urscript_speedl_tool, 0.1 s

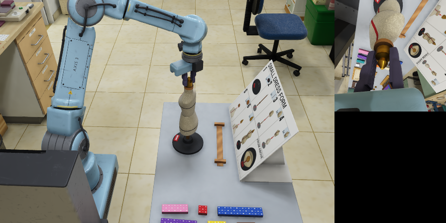R 64 650 909, -1 100 1, 84 0 55, 22. Base. Camera 971, -2 66 75, 100 3 0

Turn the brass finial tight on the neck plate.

speedl(in_tool([-0.019, 0.000, 0.000, -0.01, 0.01, 1.93]), a=5)
rq_move(255)
set_base([0.000, 0.000, 0.00])
